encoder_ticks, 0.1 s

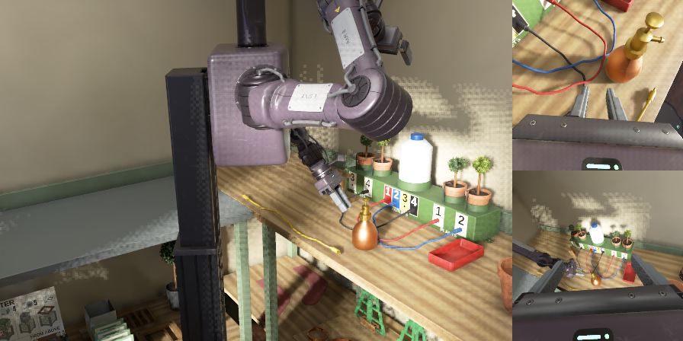R joints 96 59 -40 139 -68 15 -44, 364 -24 622, 43 75 -50, 83 -55 -11, 110. L joints -19 92 -44 119 7 -10 -118, 344 310 100, 52 -31 -79, -51 -86 0, 28. Torso joints 825. Base. Camera 49 -1255 758, 0 95 -32, 100 -1 -4
3142,2715,1595,3631,1277,2218,1548,110,1829,3093,1544,3406,2130,1935,711,28,825,0,0,2048

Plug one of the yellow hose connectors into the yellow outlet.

3142,2714,1594,3631,1276,2218,1548,110,1798,3100,1512,3428,2161,1977,601,28,824,0,0,2048
